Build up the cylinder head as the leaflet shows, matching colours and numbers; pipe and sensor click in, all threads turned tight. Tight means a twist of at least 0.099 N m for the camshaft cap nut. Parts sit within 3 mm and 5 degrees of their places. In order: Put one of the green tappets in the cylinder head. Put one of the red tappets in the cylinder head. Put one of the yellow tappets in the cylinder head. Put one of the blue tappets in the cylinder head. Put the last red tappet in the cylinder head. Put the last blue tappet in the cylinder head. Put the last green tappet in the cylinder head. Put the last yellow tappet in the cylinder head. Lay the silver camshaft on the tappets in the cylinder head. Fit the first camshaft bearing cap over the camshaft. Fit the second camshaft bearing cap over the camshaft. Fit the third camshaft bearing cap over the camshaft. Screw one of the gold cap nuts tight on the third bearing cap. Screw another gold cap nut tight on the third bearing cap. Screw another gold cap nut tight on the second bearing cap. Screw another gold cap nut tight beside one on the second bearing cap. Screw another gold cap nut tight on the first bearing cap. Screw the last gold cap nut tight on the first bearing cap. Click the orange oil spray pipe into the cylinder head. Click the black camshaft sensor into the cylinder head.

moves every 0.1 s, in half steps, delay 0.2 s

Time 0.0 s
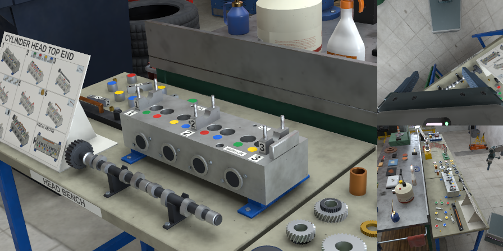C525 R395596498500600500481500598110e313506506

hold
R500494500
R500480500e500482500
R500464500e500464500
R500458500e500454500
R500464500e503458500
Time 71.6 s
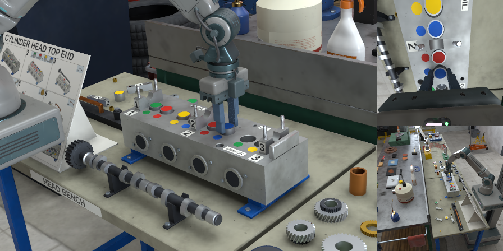C525 R509647549499600499571501570033e447530570

R500500500500500500518
hold
hold
hold
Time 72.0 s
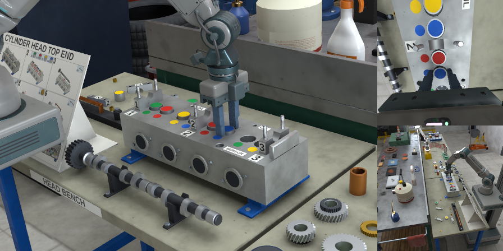C525 R509648548499600499571501570050e448530570

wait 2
R500470503
R498442510
R491424534
R484426559
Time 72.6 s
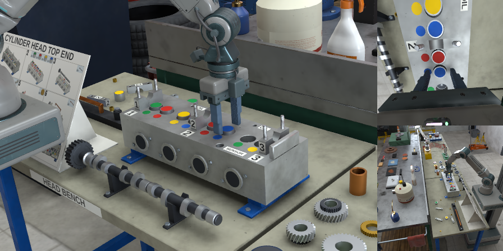C525 R510645549499600499571501570051e447529570

R481442584
R476464600
R475482607
R475494607
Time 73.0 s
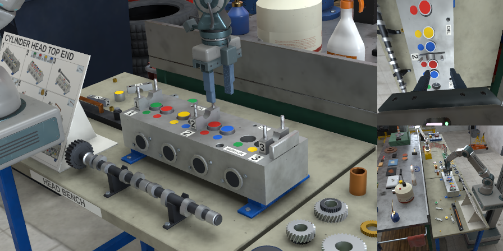C525 R506631562500600499571501570051e438521576

R475504607
R475510607
R475516607
R475522607
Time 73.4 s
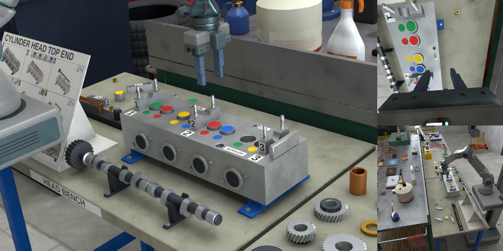C525 R502630585500600499571501570051e432518587

R476526605
R476530605
R476534603
R475538601
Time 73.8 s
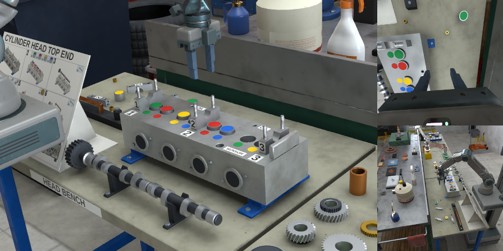C525 R497635607500600499571501570051e430520598

R476540600
R478546598
R478552596
R479558591
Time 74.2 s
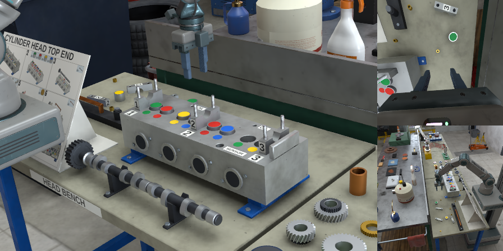C525 R493643629500600499571501570051e429526609

R481568582
R483574569
R490572542
R497560520
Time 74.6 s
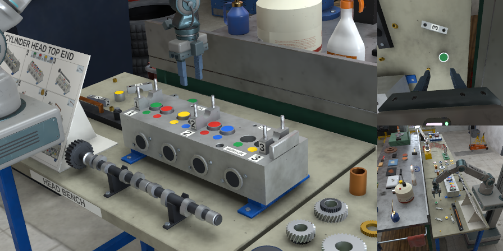C525 R489656647500600499571501570051e430536621

R500534503
R500512500
hold
hold
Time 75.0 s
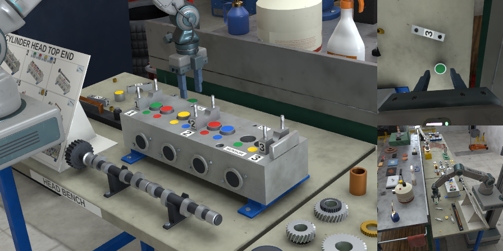C525 R489666651500600499571501570051e432545626

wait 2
R500514500
R500530500503500500500
R500534500
R500526500
